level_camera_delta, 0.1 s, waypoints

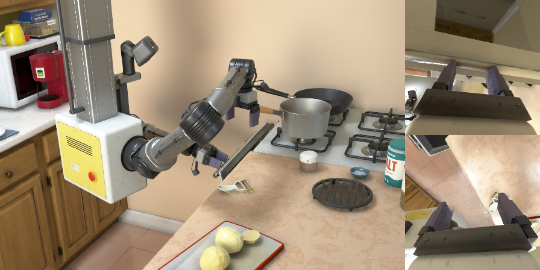R 116 619 1616, 0 100 0, 73 0 -68, 94. L 54 956 1987, 87 29 -40, 41 2 91, 62. Base. Camera 1727, -1 39 92, 100 3 0

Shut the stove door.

R502499499500500500500 L575487465501497505499 B500500500
